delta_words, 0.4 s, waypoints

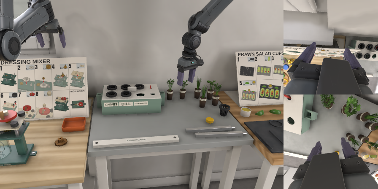R 225 457 1071, -3 100 4, 82 0 58, 66. L -429 285 1112, 0 94 34, 100 0 0, 94. Base. Camera 617, 0 45 89, 100 -1 0

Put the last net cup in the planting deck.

R right 139 down 1 near 41 tipnear 2 tipright 1 L right 0 B500500500
